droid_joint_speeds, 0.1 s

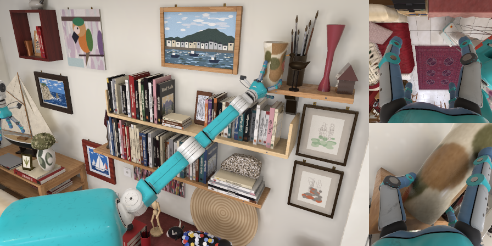R joints 125 85 19 18 -5 -20 51, 218 -939 1175, 32 -84 43, -93 -37 -2, 78, tips 0 -43 123, 96 0 109, 0 48 123, -97 0 108. L joints 146 43 -138 40 -27 115 -78, 457 282 935, 0 0 -100, 0 -100 0, 126, tips 0 73 123, 73 0 123, 0 -73 123, -73 0 123. Torso joints 678. Camera -906 -246 1450, 90 -23 -36, -24 -97 0

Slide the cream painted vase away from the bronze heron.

[-0.51, -0.08, 0.20, 0.45, 0.05, -0.25, 0.21, 0.50, 0.000, 0.000, 0.000, 0.000, 0.000, 0.000, 0.000, 0.000, 0.000, 0.000, 0.000, 0.000, -0.02, -0.01, 0.00, -0.03, 0.00, 0.01, -0.01, 0.00, 0.000, 0.000, 0.000, 0.000, 0.000, 0.000, 0.000, 0.000, 0.000, 0.000, 0.000, 0.000, 0.000]
